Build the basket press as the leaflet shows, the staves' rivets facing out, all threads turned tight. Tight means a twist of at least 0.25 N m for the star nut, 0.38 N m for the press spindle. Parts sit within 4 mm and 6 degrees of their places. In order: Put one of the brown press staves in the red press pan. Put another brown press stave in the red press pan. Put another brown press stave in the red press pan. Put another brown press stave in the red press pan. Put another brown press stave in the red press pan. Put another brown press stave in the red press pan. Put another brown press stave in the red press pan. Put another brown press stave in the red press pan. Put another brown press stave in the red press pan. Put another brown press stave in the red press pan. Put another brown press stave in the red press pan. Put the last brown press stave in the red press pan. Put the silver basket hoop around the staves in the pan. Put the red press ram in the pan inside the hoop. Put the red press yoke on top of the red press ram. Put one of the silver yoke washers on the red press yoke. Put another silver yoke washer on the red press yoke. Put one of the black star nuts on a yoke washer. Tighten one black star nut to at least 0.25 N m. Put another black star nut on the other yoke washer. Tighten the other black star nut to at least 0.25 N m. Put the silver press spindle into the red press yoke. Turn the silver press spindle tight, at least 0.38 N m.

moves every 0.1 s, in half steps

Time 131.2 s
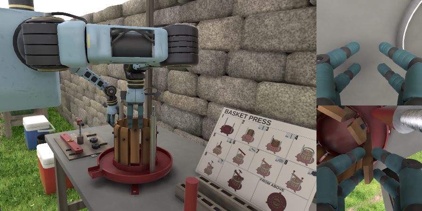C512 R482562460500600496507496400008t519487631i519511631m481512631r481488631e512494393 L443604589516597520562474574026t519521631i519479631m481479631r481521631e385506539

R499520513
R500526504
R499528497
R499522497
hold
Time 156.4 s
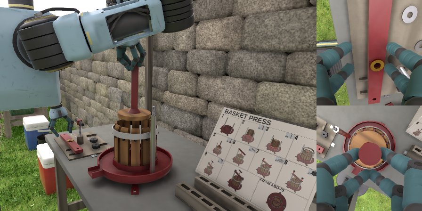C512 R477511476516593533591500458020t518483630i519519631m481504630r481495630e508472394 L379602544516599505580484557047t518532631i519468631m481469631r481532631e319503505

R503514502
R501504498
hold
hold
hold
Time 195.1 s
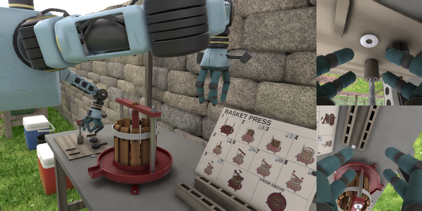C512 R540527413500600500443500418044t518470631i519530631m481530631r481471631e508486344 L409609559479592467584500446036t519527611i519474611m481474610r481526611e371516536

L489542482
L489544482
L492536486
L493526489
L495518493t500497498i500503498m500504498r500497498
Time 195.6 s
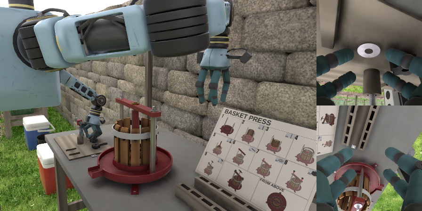C512 R540527413500600500443500418044t518470631i519530631m481530631r481471631e508486344 L407616557479592467584500446036t519527611i519474611m481474610r481526611e373519535

hold
Lt500496499i500504499m500504499r500496499
Lt500495500i500505500m500505500r500496500
Lm500505500r500495500
Lt500495500i500505500m500505500r500495500
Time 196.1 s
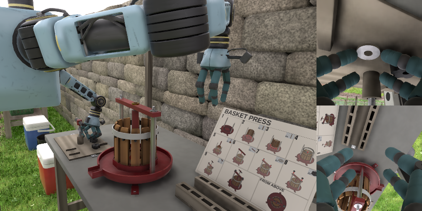C512 R540527413500600500443500418044t518470631i519530631m481530631r481471631e508486345 L407617556479592468584500446025t519520609i519479609m481480609r481521609e373520535

Lt500496501i500504501m500505500r500495500
Lt500496501i500504501m500505500r500495500
Lt500496501i500504501m500505500r500495500
Lt500500501i500500501m500505500r500495500
Lt500501500m500505500r500495500
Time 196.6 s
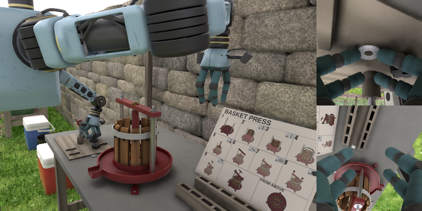C512 R540527413500600500443500418044t518470631i519530631m481530631r481471631e508486345 L407617556479592468584500446018t519516609i519482609m481487609r481514609e372520535

Lm500505500r500495500
Lm500505500r500495500
Li500499500m500505500r500495500
Lm500504500r500495500
Lt500498499i500504499m500503498r500497498
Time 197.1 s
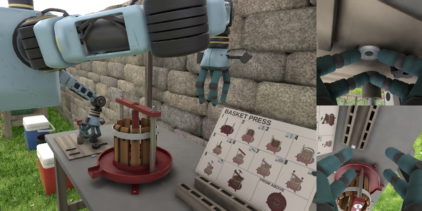C512 R540527413500600500443500418044t518470631i519530631m481530631r481471631e508486345 L407617556479592468584500446018t519517608i519483608m481494609r481507610e372520535

Lt500493496i500511494m500509492r500491492
Lt500489492i500517487m500514485r500486485
Lt500487491i500519486m500515485r500485485
hold
Lm500514488
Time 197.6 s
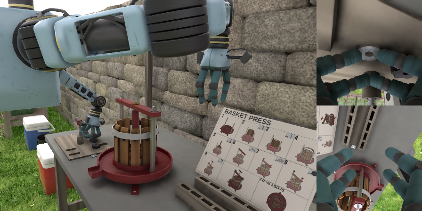C512 R540527413500600500443500418044t518470631i519530631m481530631r481471631e508486345 L407617556479592468584500446017t519517608i519484607m481496606r481505607e373520535

L498498499
L499494502
L501486503
L501476505t500488491i500516489m500512489r500487488
L508456509t500494497i500507497m500512491r500487491
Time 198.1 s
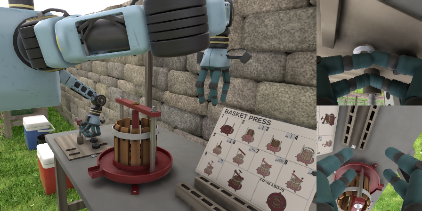C512 R540527413500600500443500418044t518470631i519530631m481530631r481471631e508486345 L408615557479592467584500446000t519508605i519497600m481496607r481505607e372519535

L517434510t500495497i500504501m500515489r500484488e494466510
L526420494t500499504i500498509m500500502r500499502
L523438488r500499501
Lt500498503i500500506
Lt500498500i500498502r500498498
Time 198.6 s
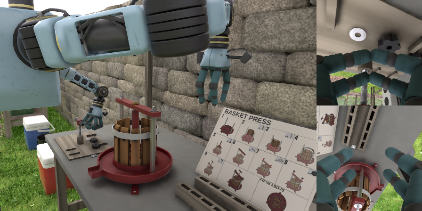C512 R540527413500600500443500418044t518470631i519530631m481530631r481471631e508486344 L411604557479592468584500446000t519508610i519495608m481494610r481506610e370513537

L499496497t500498498i500501500m500504497r500495497
hold
Lm500505498
L494502499504498498500i500501500m500504498r500496498
L477516501520488489500t500503500i500495501m500498499r500502499
L459528500537480480500t500512501i500486503m500487500r500513500
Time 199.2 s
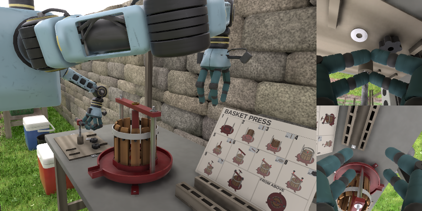C512 R540527413500600500443500418044t518470631i519530631m481530631r481471631e508486344 L410605557482594472586501449001t519510609i519493608m481493610r481507610e367512536

L460524498534480480500t500515501i500480503m500480500r500520500
Lt500514501
Lt500508500i500490500
hold
L500500500r500501500
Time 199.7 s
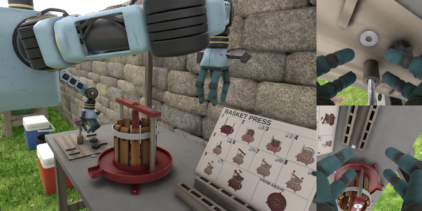C512 R540527413500600500443500418044t518470631i519530631m481530631r481471631e508486345 L406608557491598483589500455035t519526610i519475610m481474610r481526610e358508535

hold
hold
hold
L497500498
hold
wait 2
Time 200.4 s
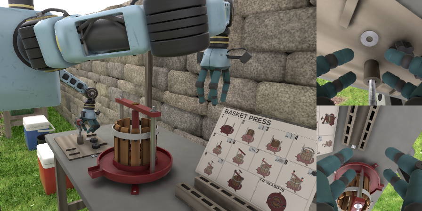C512 R540527413500600500443500418044t518470631i519530631m481530631r481471631e508486345 L406608557491598483589500455036t519526610i519474610m481474610r481526610e357508535

L498508496
L496518495
L495534493
L496546491
L496546491
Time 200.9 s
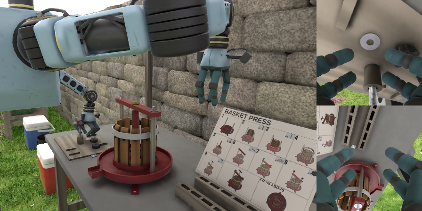C512 R540527413500600500443500418044t518470631i519530631m481530631r481471631e508486345 L405613556491598482589500455036t519526610i519474610m481474610r481526610e359510535

L495540493
L497528494
L499518495t500496499i500504499m500504499r500497499
L498510496
Li500504499r500497499
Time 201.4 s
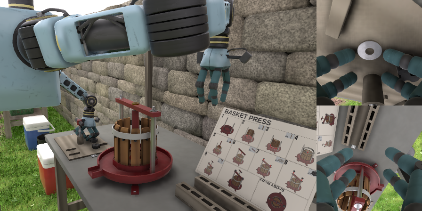C512 R540527413500600500443500418044t518470631i519530631m481530631r481471631e508486344 L405618555491598483589500455030t519523609i519476609m481477609r481524610e361513535

Lt500495500i500505500m500505500r500495499
Lt500495500i500505500m500505500r500494499
Lt500495500i500505500m500505500
Lt500495501i500505501m500505500r500495500
Lt500496501i500504501m500505500r500495500
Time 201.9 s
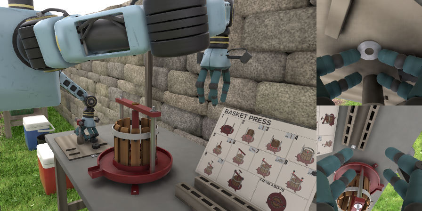C512 R540527413500600500443500418044t518470631i519530631m481530631r481471631e508486345 L405618555492598483589500455018t519517609i519482609m481483609r481518609e361513535

L498502499500500500500t500501500i500504500m500505500r500495500
Li500500499m500505500r500495500
Lm500505500r500495500
Li500499500m500505500r500495500
Lm500505500r500495500
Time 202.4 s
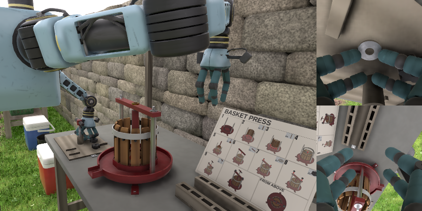C512 R540527413500600500443500418044t518470631i519530631m481530631r481471631e508486345 L405619555492598483589500455019t519518608i519483608m481490609r481510609e361513535

Lm500505500r500495500
Lm500504500r500495500
Lt500496498i500506497m500506495r500495496
Lt500490494i500514491m500512488r500488489
Lt500487491i500519486m500517483r500484483
Lm500515485r500485485
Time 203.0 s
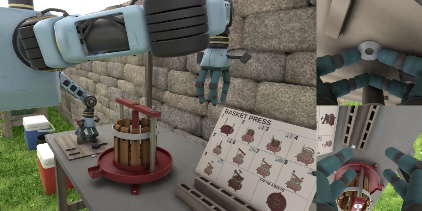C512 R540527413500600500443500418044t518470631i519530631m481530631r481471631e508486345 L405619555492598483589500455018t519517608i519483608m481496607r481505607e361513535

hold
Lr500486487
L500498500m500514487
L500492500
L499484502
L501472503
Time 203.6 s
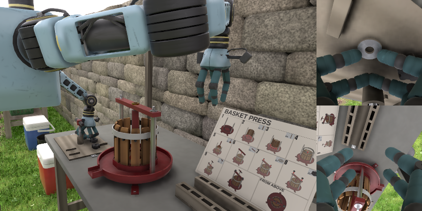C512 R540527413500600500443500418044t518470631i519530631m481530631r481471631e508486345 L405617556492598483589500455017t519517608i519484608m481496607r481505607e361513535

L506450506
L516426504
L545402498
L572386486
L591374469
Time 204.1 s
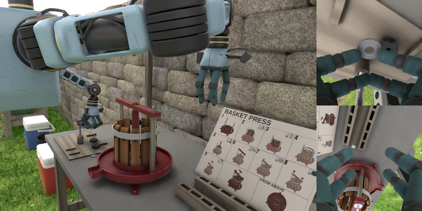C512 R540527413500600500443500418044t518470631i519530631m481530631r481471631e508486345 L413600555492598483589500455017t519517608i519483608m481496607r481505607e358508535

L596366453
L589362436499498502500
L581358422
L575358414
L570358409498498499500e533476512
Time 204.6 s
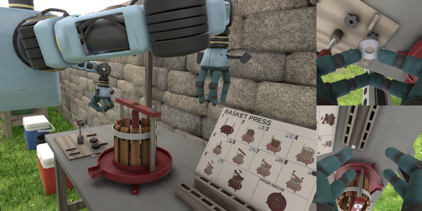C512 R540527413500600500443500418044t518470631i519530631m481530631r481471631e508486345 L430572541492598484590500456017t519517608i519483609m481496607r481505607e360503537

L571362404
L574368399497498501500
L577378392
L583390386499498502500
L587408379
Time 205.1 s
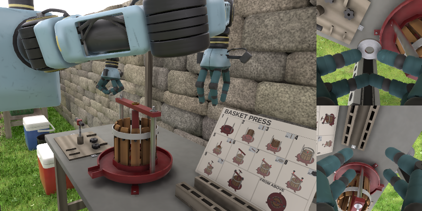C512 R540527413500600500443500418044t518470631i519530631m481530631r481471631e508486345 L446547521492598483590500457017t519516608i519483609m481496607r481505607e373500539

L588424378
L575444393498498499500t500488492i500519484
L555462419
L532482452e551490492
L513496477
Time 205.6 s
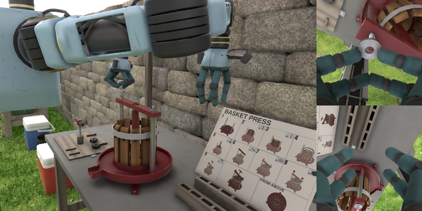C512 R540527413500600500443500418044t518470631i519530631m481530631r481471631e508486344 L459538503492598483591500458017t519517608i519484608m481496607r481505607e392498538

L502502492
Lt500491495i500516488m500511491r500489491
Lt500494497i500511492m500508494r500493494
Lt500495498i500510494m500506496r500494496
L498500499
